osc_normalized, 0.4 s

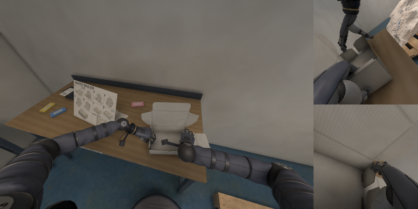R 447 -116 862, 12 -3 -99, 96 -26 12, 96, tips 15 -32 111, 21 124 112, 4 126 113, -12 125 109, -29 120 89. L 452 88 830, 0 -24 -97, -4 97 -24, 4, tips 15 -42 121, 20 -60 125, 4 -61 124, -12 -62 121, -28 -64 109. Base. Head 6 43. Camera 132 9 1480, 72 7 -69, 10 -100 0

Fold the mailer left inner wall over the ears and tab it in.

[0.000, 0.000, 0.000, 0.000, 0.000, 0.000, -1.00, 0.000, 0.000, 0.000, 0.000, 0.000, 0.000, 0.000, 0.000, 0.000, 0.000, 0.000, 0.000, 0.000, 0.000, 0.000, -0.002, -0.004, -0.004, 0.073, -0.001, -0.002, 1.00, 0.000, 0.000, 0.000, 0.003, 0.008, 0.000, 0.000, 0.000, 0.000, 0.000, 0.000, 0.000, 0.000, 0.000, 0.000, 0.000, 0.000, 0.000, 0.000, 0.000]
